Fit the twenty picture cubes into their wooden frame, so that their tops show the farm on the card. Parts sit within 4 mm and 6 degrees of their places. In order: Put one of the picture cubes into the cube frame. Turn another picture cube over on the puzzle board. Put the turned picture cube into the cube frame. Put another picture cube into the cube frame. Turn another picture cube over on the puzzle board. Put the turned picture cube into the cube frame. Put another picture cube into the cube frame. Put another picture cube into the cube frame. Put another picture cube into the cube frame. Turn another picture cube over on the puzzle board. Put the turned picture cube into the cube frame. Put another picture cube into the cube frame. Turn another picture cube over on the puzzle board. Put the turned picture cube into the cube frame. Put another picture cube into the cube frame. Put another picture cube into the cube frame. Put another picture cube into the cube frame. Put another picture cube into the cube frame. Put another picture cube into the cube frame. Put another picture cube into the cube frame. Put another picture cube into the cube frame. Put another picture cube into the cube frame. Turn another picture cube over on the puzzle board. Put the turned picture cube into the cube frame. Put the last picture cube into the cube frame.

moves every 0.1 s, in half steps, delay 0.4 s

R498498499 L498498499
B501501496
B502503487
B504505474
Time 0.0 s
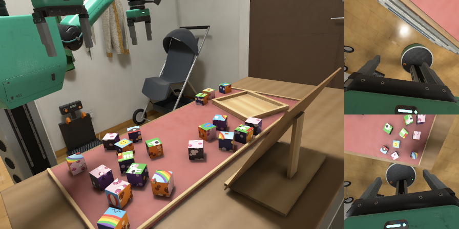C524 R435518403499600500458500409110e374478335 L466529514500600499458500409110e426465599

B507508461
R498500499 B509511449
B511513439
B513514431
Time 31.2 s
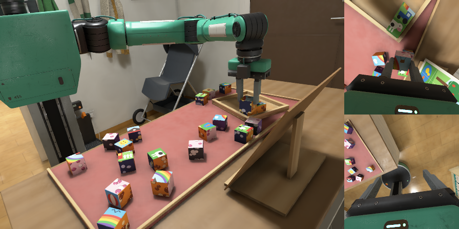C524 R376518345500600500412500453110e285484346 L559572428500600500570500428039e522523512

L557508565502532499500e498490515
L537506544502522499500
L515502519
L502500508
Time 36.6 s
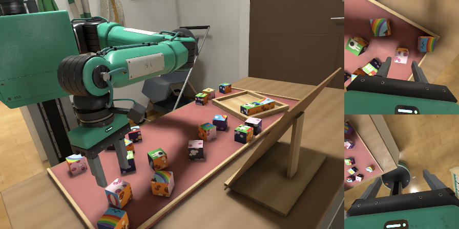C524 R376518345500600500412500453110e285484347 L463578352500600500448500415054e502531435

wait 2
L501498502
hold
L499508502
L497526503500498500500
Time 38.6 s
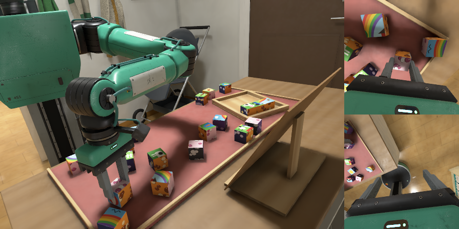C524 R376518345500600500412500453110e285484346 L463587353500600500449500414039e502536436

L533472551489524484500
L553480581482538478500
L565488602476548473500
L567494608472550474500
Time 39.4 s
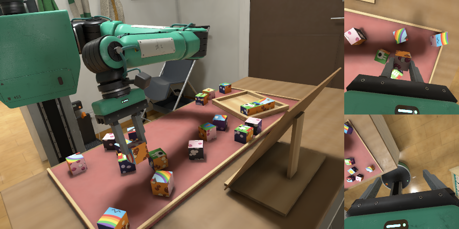C524 R376518345500600500412500453110e285484346 L478572376518595475420499440039e517528462

L553498604464550491500
L551504604464552495500
L544504592466544497500
L533502566475532499500
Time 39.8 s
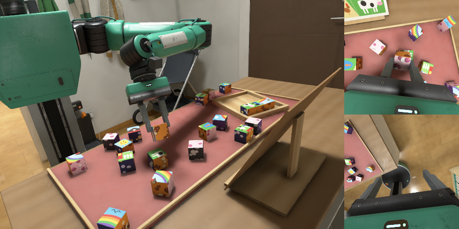C524 R376518345500600500412500453110e285484347 L490572397514583446403500474039e523525504

L516520535485518500500
L508550512
L501566502498502501509
L498560501
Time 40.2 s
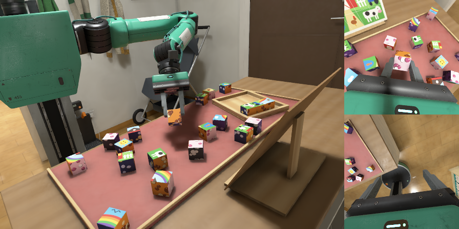C524 R376518346500600500412500453110e285484346 L498573414499569428400500502039e513516542

L498542509
L498528521
L497522528
L497522528
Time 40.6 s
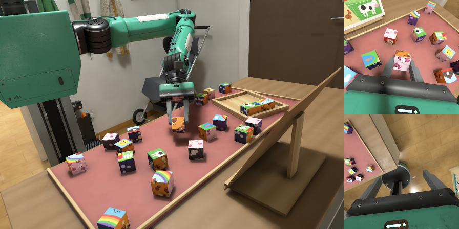C524 R376518345500600500412500453110e286485346 L499585415497568427400500504039e513517542

L499520521502500499512
L499512511
hold
hold
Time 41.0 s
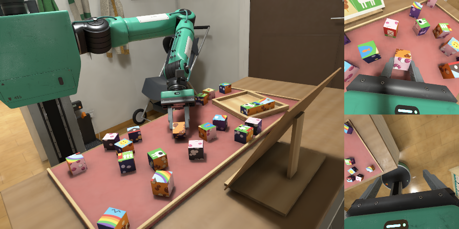C524 R376518346500600500412500453110e286484346 L499591420498568427400500503050e511515544

L498496499506500500500
L499494498520500499500
L501494496541498497500
L499494496561500496500
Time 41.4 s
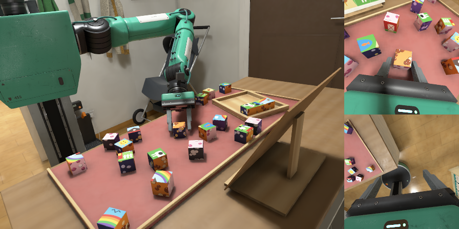C524 R376518345500600500412500453110e286484346 L499592421497569427400500504052e511515544

L499492496576500496500e546534388
L499490496580500497500e544534359
L501486496571500495500
L498490499555500495500
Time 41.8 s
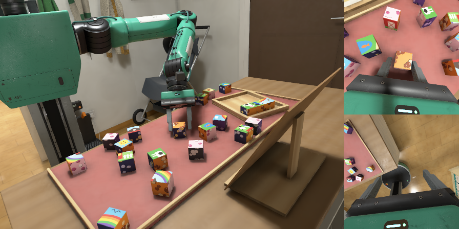C524 R376518346500600500412500453110e286484346 L499591420498585447400500503052e515519536

L498492501532500497500
L499494502514498498500
L499498502
hold
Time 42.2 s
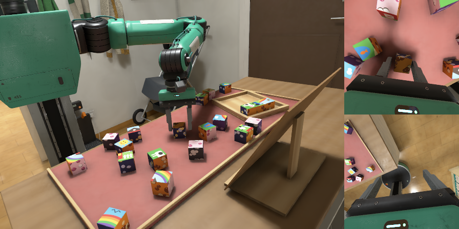C524 R376518345499600500412500453110e285484346 L499589419499600494400499504052e522524512

hold
hold
hold
L498498501
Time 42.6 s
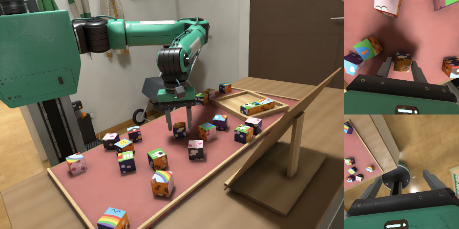C524 R376518346500600500412500453110e285484346 L499589419500600500400500503052e523525508

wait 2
L495498504
L494498508500498500483
hold
L497498505
hold
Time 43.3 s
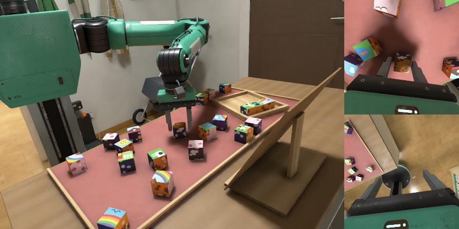C524 R376518345500600500412500453110e285484346 L499589419500600500400500503052e523525508

L498494501
L498478501
L498458501
L499440502
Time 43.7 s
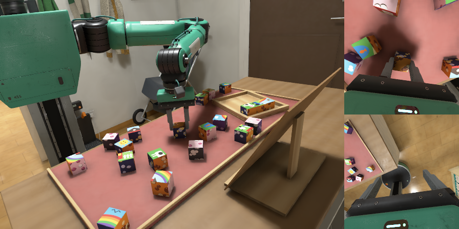C524 R376518345500600500412500453110e285484346 L498589420500600500400500502039e523525509

L499434502
L503444512489496499500
L511464524473492499500
L520480544452486499500
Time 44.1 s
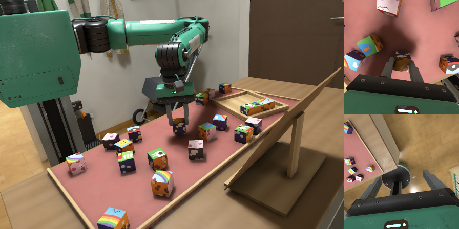C524 R376518345500600500412500453110e285484346 L498582420500600500400500502039e523523509

L527490559435480499500
L531492568424478496500
L534492570421478493500e383442686
L527494559433482491500e392460637
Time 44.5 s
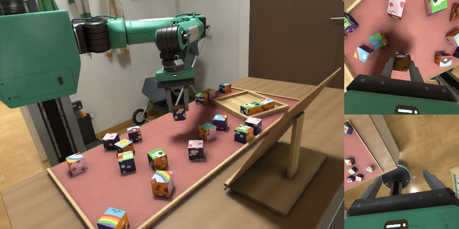C524 R376518345500600501412500453110e285484346 L501574426502597476400501494039e519519525

L517500541452486492500
L510526522474492495500
L503556510489498499509
L499566504
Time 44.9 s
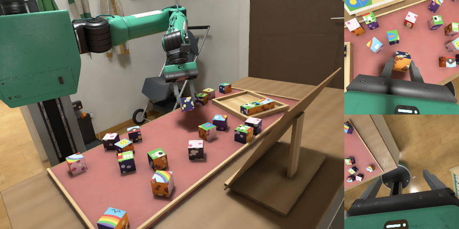C524 R376518346500600500412500453110e285484346 L508573438513576436402500481039e498509562

L497556503
L494540510
L493526521
L493520527
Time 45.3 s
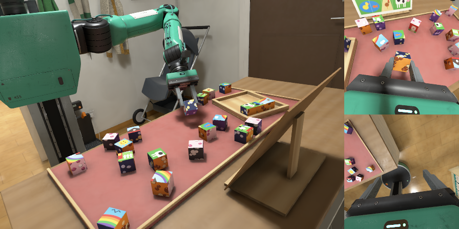C524 R376518345500600500412500453110e286484346 L509582441516568428403500478040e495509565

L493522529502500499512
L493518519
L496510509
hold
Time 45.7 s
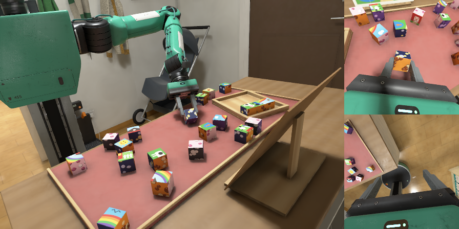C524 R376518345500600500412500453110e286484346 L508589444517568428403500478040e494511566

hold
L500496500509500502500e509498489
L500494500522500504500
L501494498544498509500
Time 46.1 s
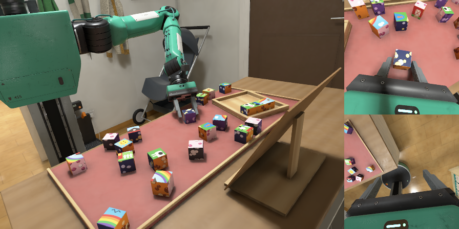C524 R376518345500600500412500453110e286484346 L508592446516568429403500478052e493511567

L500494494564498514500
L498492494575500517500
L499490496579502518500
L499488498566500513500
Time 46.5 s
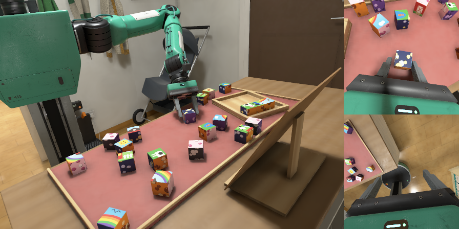C524 R376518346500600500412500453110e286484346 L508591446513583445403500477052e498508562

L498490499548500510500
L498492501528500505500
hold
hold
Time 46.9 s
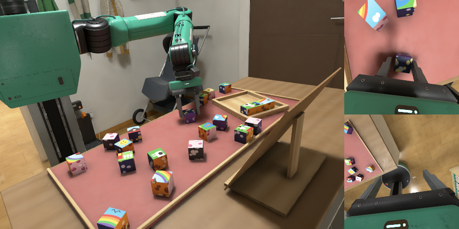C524 R376518345500600500412500453110e286484346 L508590445502599487403499477052e512515542

hold
L495500504
L493500504500498500483
hold
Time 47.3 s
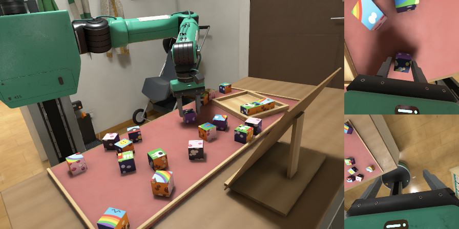C524 R376518346500600500412500453110e285484346 L508589445500600500403500477052e515518536

L497498503
hold
L498494501
L498478501
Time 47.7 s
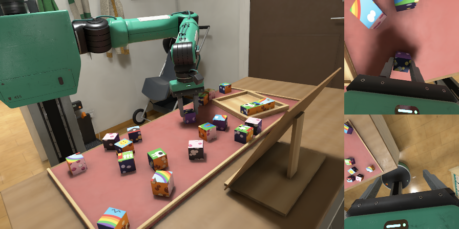C524 R376518345500600500412500453110e285484346 L508589445500600500403500477039e515518536

L498458501
L498440501
L498434501499500498500
L498448499489500497500
L499470496474500495500
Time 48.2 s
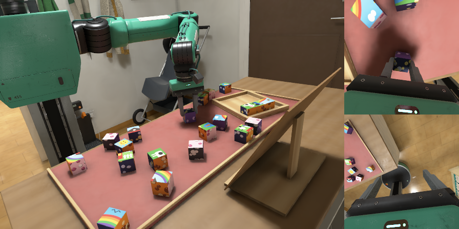C524 R376518345500600500412500453110e285484346 L508587445500600500403500477039e515517537

L502488491452500490500
L503494487432502486500e435474605
L502494485421502482500
L500490484419500483500
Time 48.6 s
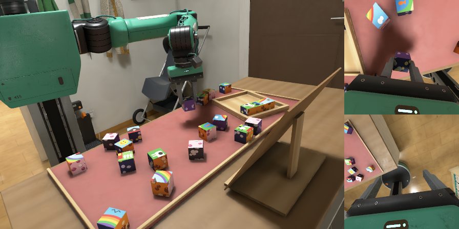C524 R376518345500600500412500453110e285484346 L507576445501600494403500477039e512515542

L499490490436500486500
L498496494458502491500
L497528497478502496500
L496558499491502498509e510522491
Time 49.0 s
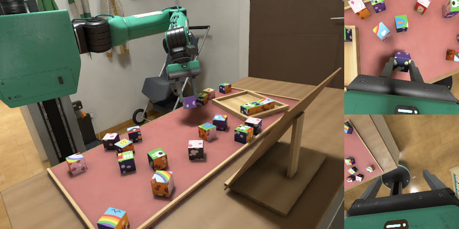C524 R376518346500600500412500453110e285484346 L509574442514581444403500477039e498509563

L496564501
L499550504
L495536514
L492524523
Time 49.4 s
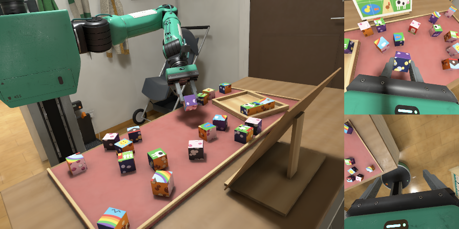C524 R376518345500600500412500453110e285484346 L509578441516568429403500478039e494510566

L491520529
L493522527502498501512
L496516516
hold
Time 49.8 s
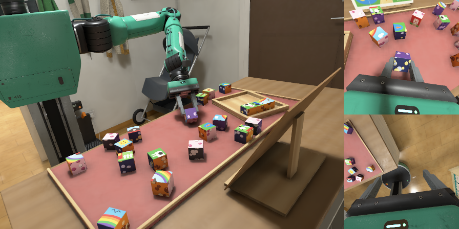C524 R376518345500600500412500453110e286484346 L509588442516568428402500478040e494512566

hold
L496498501502500499500
L498496501513500503500
L500494500528500505500
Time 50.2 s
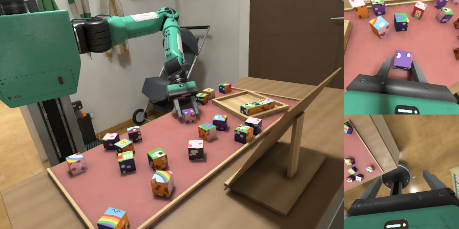C524 R376518345500600500412500453110e286484346 L508592446517568429403500477052e493512568

L501494496550500509500
L501494496568500514500
L499492496578500518500
L499488496575500517500
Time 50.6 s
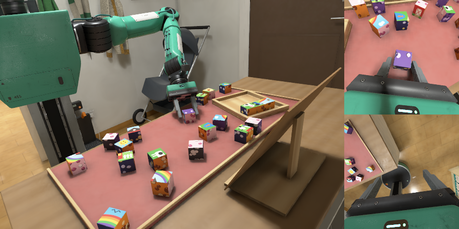C524 R376518346500600500412500453110e286484346 L508591446516573433403500477052e496510565

L499488496561500512500
L499490498543500507500
L498494501522500504500
hold
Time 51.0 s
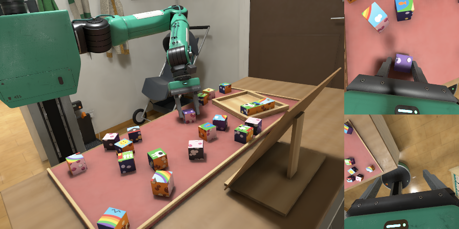C524 R376518345500600500412500453110e286484346 L508590445506596474403499477052e510514546

L499498502502500499500
hold
hold
L495498504
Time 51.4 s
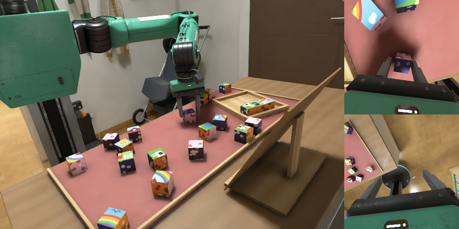C524 R376518345500600500412500453110e285484346 L508589445499600500403499477052e515518536

L491498507499500498483
hold
L497498503500502500500
L499498502
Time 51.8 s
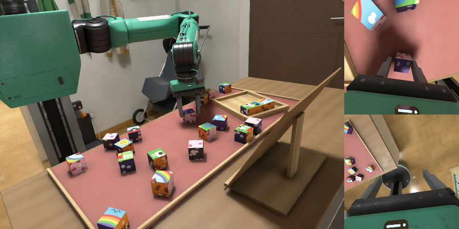C524 R376518345500600500412500453110e285484346 L508589445500600500403500477052e515518536

L499494502500500500500
L499478502
L498458501
L498442501
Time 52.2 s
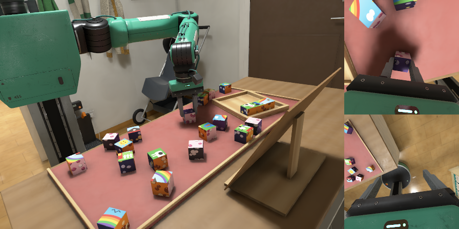C524 R376518345500600500412500453110e285484346 L507589445500600500402500478039e515518536

L498434501498500499500
L499448498489500497500
L500468494474500495500
L501488489450500491500e458484580
